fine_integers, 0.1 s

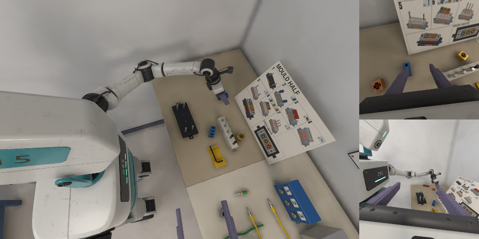R 365 -165 1208, 4 100 -7, 100 -4 -8, 128. L 654 330 959, 49 -14 -86, -6 -99 13, 71. Base. Camera 300 -126 1780, 9 41 -91, 98 -19 1
36537,-16516,120834,-13256,-11791,-11423,12800,65392,32976,95867,29007,-332,7584,7106,0,0,0

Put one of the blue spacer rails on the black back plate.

36528,-16511,120839,-13252,-11793,-11422,12800,66664,36150,95468,30092,556,8147,4982,1,0,0
